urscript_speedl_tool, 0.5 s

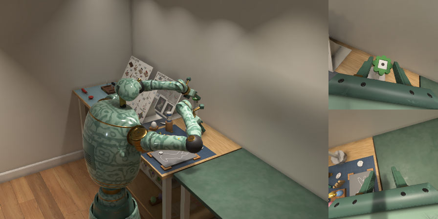R 219 1056 1958, 52 79 32, 51 1 -86, 46. L 230 1077 2469, 59 62 52, 68 -4 -73, 56. Base. Camera 1368, 0 43 90, 100 0 0

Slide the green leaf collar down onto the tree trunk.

speedl(in_tool([0.000, 0.000, 0.000, 0.00, 0.00, 0.00]), a=5) # right
rq_move(149) # right
speedl(in_tool([-0.130, -0.007, 0.099, -0.01, 0.01, 0.02]), a=5) # left
rq_move(149) # left
set_base([0.000, 0.000, 0.000])
